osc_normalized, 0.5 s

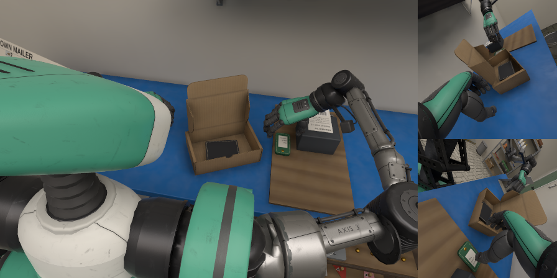R 505 -327 923, 20 7 -98, -25 97 2, 74, tips 15 2 125, 21 91 125, 4 91 125, -12 92 122, -28 94 108. L 460 43 927, 11 -18 -98, -51 83 -21, 39, tips 15 -19 124, 21 -74 125, 3 -74 125, -13 -75 122, -27 -76 109. Base. Camera -81 -216 1513, 65 13 -74, 20 -98 0

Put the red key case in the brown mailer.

[0.154, -0.216, 0.002, 0.030, 0.028, -0.572, -0.54, 0.000, 0.000, 0.000, 0.000, 0.000, 0.000, 0.000, 0.000, 0.000, 0.000, 0.000, 0.000, 0.000, 0.000, 0.000, 0.000, 0.000, 0.000, 0.000, 0.000, 0.000, 0.18, 0.000, 0.000, 0.000, 0.000, 0.000, 0.000, 0.000, 0.000, 0.000, 0.000, 0.000, 0.000, 0.000, 0.000, 0.000, 0.000, 0.000, 0.000]
